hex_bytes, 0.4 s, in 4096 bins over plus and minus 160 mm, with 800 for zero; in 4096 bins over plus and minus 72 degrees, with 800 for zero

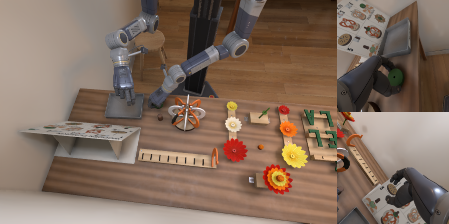R -190 665 386, -8 93 -35, 29 -32 -90, 41, tips 15 18 124, 24 75 125, 6 75 125, -10 40 66, -21 39 59. L -93 891 485, 0 100 0, 89 0 45, 50, tips 15 -13 124, 24 -78 125, 6 -78 125, -10 -43 56, -22 -42 51. Base. Camera 908, -3 90 43, 100 4 0

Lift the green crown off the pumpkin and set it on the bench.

800800800800800800A6280C8587F38007D38018007CC8008008008008008008008088018098008008007F97E09E487381A7048337FB711843800800800800800800800800800
